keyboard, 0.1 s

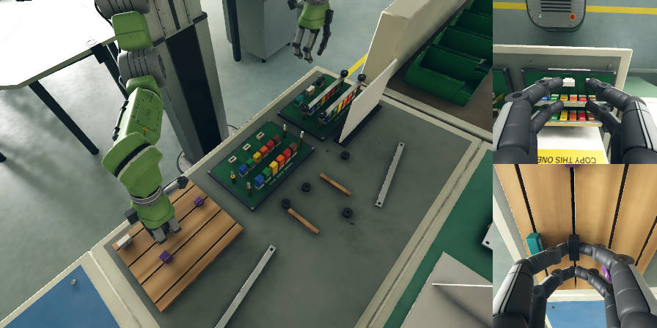R -246 593 225, -12 98 -13, 72 0 -69, 7, tips 18 -12 145, 18 11 145, -18 5 142, -18 -5 142. L 162 479 738, 0 100 0, 69 0 72, 32, tips 18 24 147, 18 -24 147, -18 -24 147, -18 24 147. Base. Camera 1492, -6 82 57, 100 7 0

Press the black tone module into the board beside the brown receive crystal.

R> d10 r10 w12 x7 thumb 0 -1 1 index 0 1 1 middle 0 1 1 ring 0 -1 1 L> x1
